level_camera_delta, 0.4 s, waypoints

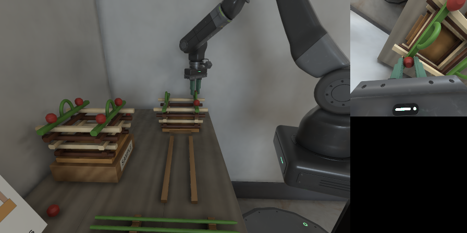R 99 250 873, 0 100 0, -80 0 -60, 25. Base. Camera 397, -1 40 92, 100 1 0

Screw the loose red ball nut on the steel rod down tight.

R499500500500520500488 B500500500
